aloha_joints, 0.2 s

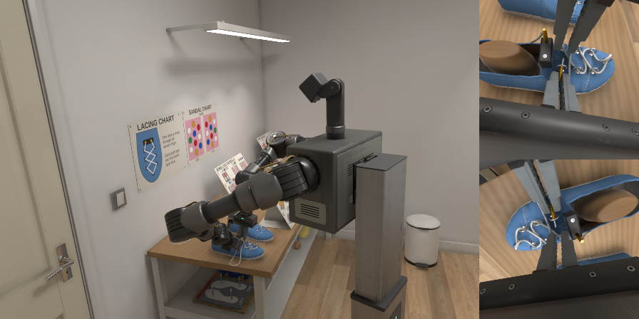R joints 90 -8 -123 83 -56 -6 80, 518 19 93, 18 3 -98, 96 19 18, 9. L joints 65 36 -108 99 -12 -8 -129, 511 70 67, 26 -71 -66, -97 -18 -18, 5. Torso joints 848. Base. Camera -529 1066 852, 68 -69 -25, -72 -69 -7
[1.139, 0.633, -1.879, 1.722, -0.207, -0.139, -2.257, 0.04, 1.577, -0.131, -2.147, 1.451, -0.976, -0.106, 1.404, 0.08, 0.848, 0.000, 0.000, 0.000]

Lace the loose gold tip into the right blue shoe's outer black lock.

[1.132, 0.632, -1.873, 1.722, -0.191, -0.133, -2.263, 0.00, 1.553, -0.157, -2.135, 1.415, -0.997, -0.119, 1.406, 0.09, 0.845, 0.000, 0.000, 0.000]
